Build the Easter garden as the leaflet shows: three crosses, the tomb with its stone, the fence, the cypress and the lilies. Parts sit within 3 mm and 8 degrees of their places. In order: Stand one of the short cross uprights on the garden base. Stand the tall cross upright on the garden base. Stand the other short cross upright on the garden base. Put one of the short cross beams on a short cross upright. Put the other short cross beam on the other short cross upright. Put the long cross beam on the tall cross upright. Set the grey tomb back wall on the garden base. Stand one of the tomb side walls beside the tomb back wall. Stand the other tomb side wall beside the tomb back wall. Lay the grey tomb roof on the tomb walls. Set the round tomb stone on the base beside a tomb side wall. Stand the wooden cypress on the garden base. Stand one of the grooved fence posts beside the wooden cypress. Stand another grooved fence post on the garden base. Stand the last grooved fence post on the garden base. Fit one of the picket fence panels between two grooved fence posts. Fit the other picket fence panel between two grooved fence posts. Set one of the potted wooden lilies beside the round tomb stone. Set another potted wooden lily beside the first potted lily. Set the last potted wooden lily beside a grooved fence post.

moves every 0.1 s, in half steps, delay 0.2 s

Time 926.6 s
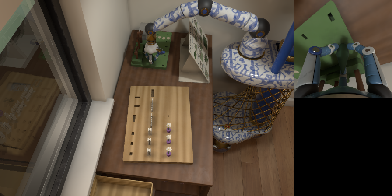C552 R499811568499600500407499464027t500478646i518510647m481511646e571711564

Rt500498500i502501500m499501500
Rt500498500i502501500m498501500
Rt500495500i505503500m496502500
Ri505503500m496502500
Ri504503500m497502500
hold
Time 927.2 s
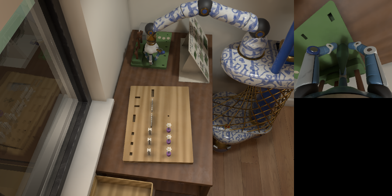C552 R499811568499600500407499464036t500473646i523512647m478513646e571711564

hold
hold
R503490501
R503478501
R503456501
R502438499
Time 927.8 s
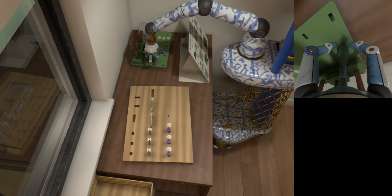C552 R499810568499600500407499464041t500471646i525514647m475514646e572710564

R502424499
R501424497
R501444491
R501468478500502500500
R501486452501506502500
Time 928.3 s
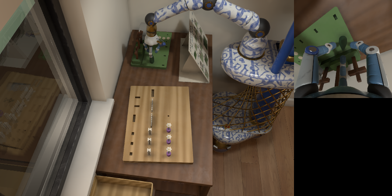C552 R499793568499600500407499464042t500471646i525514647m475514646e576702564

R504498427502510504500
R504502407500510506500
R504504396499512507500
R504504392499512507500
R505504389500512506500
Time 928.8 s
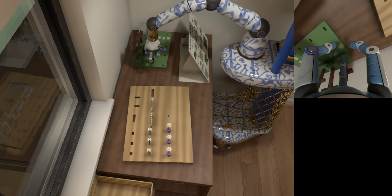C552 R500791551495600501405496470042t500471646i525514647m475514646e578697556

R506506391500512506500
R504506392499512507500
R504504392497512508500
R506504391499512507500
R504504392499512507500
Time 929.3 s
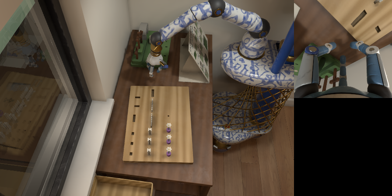C552 R501792522489599501402490481042t500471646i525514647m475514646e580696540

R504504392497512508500
R504504392497512508500
R504504392499512507500
R503504390499510507500
R504504392497510508500
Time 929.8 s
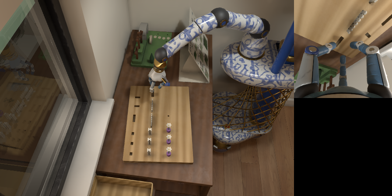C552 R503793493483599501402483493042t500471646i525514647m475514646e582700524

R505504400497510508500
R504502412497510508500
R503502436498508505500
R501502461497504503500
R500500480
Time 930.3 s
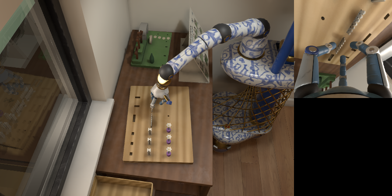C552 R504794467478597501403478503042t500471646i525514647m475514646e584711509

hold
hold
hold
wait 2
B500504500
B500510500
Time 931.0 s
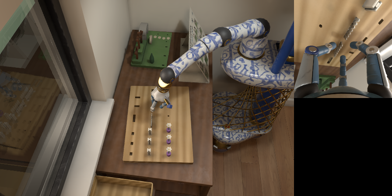C552 R504794463477597501403477504042t500471646i525514647m475514646e584715507

B500518500
B500525500
B500531500
B499536500
B499541500
